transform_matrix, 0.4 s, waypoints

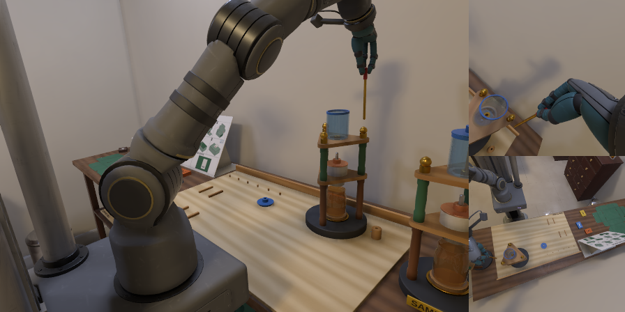R 622 -64 460, 10 2 -99, 99 3 10, 0, tips 13 32 104, 17 43 105, 3 47 106. Base. Camera -95 -416 492, 60 74 -30, 76 -65 -8
matrix: -0.031 0.994 0.104 0.622 0.999 0.030 0.016 -0.064 0.013 0.104 -0.994 0.460; gripper: 0.000; thumb: 0.013 0.032 0.104; index: 0.017 0.043 0.105; middle: 0.003 0.047 0.106
base: 0.000 0.000 0.000

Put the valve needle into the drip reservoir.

matrix: -0.024 0.995 0.099 0.619 1.000 0.024 0.004 0.000 0.002 0.099 -0.995 0.491; thumb: 0.013 0.036 0.103; index: 0.018 0.041 0.104; middle: 0.004 0.044 0.104
